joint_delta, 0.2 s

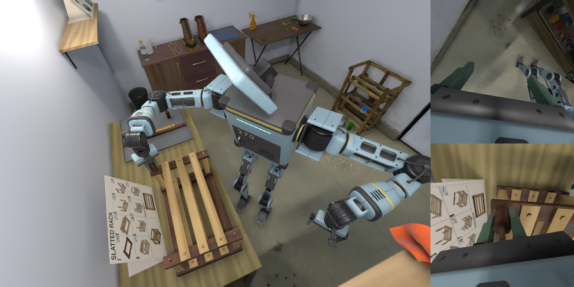R joints 105 60 -81 97 91 -98 143, 487 -367 261, 0 0 -100, -96 28 0, 29. L joints 116 101 -116 134 -103 80 -145, 261 435 136, 0 0 -100, 0 -100 0, 110. Torso joints 483. Base. Camera 690 284 1084, -46 -44 -77, -60 80 -9

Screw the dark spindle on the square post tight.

R500500499496505500672494 B500500500
